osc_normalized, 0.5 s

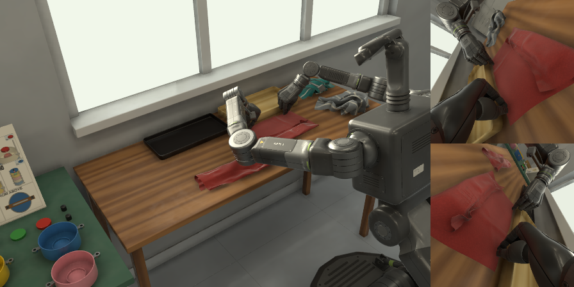R 666 -100 15, 27 -1 -96, 4 100 0, 0, tips 14 43 125, 16 53 126, 7 44 65, -10 42 58, -22 41 52. L 673 102 16, 27 0 -96, -3 100 -1, 0, tips 14 -42 125, 17 -52 126, 7 -45 65, -10 -42 58, -22 -41 52. Base. Camera -529 1038 937, 71 -44 -55, -56 -82 -6

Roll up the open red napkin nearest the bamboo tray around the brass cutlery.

[-0.008, 0.006, 0.038, 0.008, 0.083, 0.000, 0.99, -0.002, -0.084, 0.011, -0.011, 0.086, 0.023, -0.003, -0.010, 0.056, 0.001, -0.017, 0.042, -0.001, -0.007, 0.023, -0.002, -0.009, 0.042, 0.009, 0.074, 0.001, 0.99, -0.005, 0.082, 0.015, -0.016, -0.077, 0.024, 0.000, 0.004, 0.045, 0.005, 0.015, 0.032, 0.002, 0.013, 0.027, 0.000, 0.000, 0.000]
